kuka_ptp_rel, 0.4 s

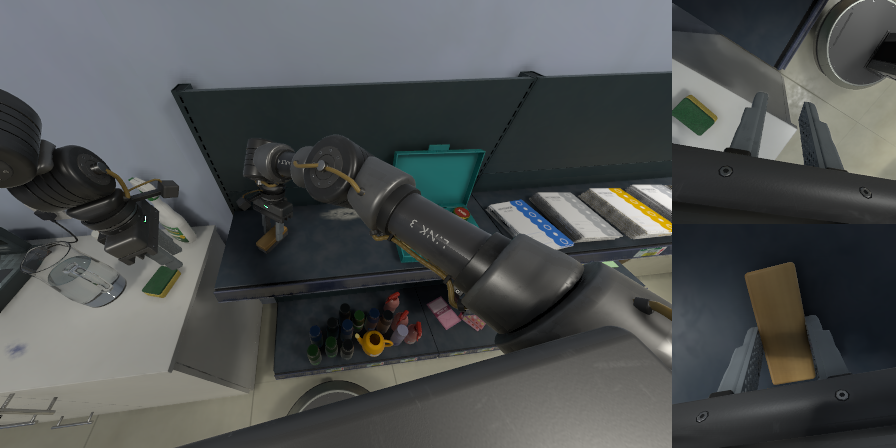R joints 92 -23 -139 32 -50 57 28, 596 79 37, -20 19 -96, 71 71 -1, 39. L joints 118 45 -110 125 -71 17 94, 449 255 187, 3 -14 -99, -97 -24 0, 30. Torso joints 859. Base. Head -13 49. Camera 127 -17 578, 64 -14 -75, -22 -98 0

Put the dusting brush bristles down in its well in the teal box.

R: PTP_REL {A1 6.95, A2 7.65, A3 13.23, A4 12.34, A5 -8.81, A6 -8.96, A7 1.00}
R: GRIP(29.0)
L: PTP_REL {A1 -0.02, A2 -0.26, A3 0.03, A4 -0.13, A5 0.00, A6 0.04, A7 0.12}
